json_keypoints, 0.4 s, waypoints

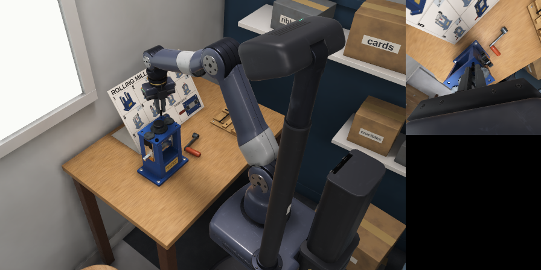R 584 -16 253, -1 1 -100, -33 -95 -1, 11. Base. Camera -315 681 1171, 51 -52 -68, -72 -69 0
{"arm": {"points": [584.2, -17.3, 372.8, 588.6, -1.9, 252.9, 578.6, -30.8, 252.7]}, "base": [0.0, 0.0, 0.000]}

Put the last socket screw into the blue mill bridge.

{"arm": {"points": [583.3, -16.4, 360.2, 586.6, -6.6, 240.2, 580.0, -25.8, 240.2]}, "base": [0.2, 0.0, 0.000]}
